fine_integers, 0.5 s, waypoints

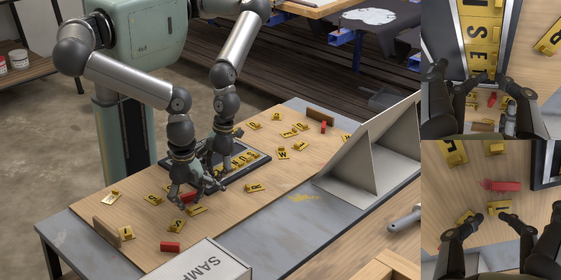R 583 -254 53, 0 5 -100, 14 99 5, 26, tips 0 -22 145, 23 102 129, 0 21 146, -23 103 129. L 530 -105 51, -7 -16 -99, 100 -3 -6, 11, tips 0 16 144, 23 -81 144, 0 -13 147, -23 -81 143. Base. Camera 1558 -1018 987, -65 57 -51, 67 74 -3
58274,-25397,5348,-2254,-31317,-774,2623,0,-2245,14451,2303,10211,12891,0,2148,14646,-2303,10262,12898,52996,-10452,5083,21897,21466,-2455,1120,0,1622,14419,2303,-8126,14350,0,-1268,14661,-2303,-8117,14323,0,0,0

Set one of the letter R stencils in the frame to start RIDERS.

58282,-25401,5345,-2253,-31315,-779,2678,0,-2259,14446,2303,10220,12881,0,2138,14652,-2303,10298,12954,53002,-10480,5045,21894,21474,-2462,2719,0,2333,14537,2303,-10182,13012,0,-2097,14658,-2303,-10184,13002,-4,-3,-2
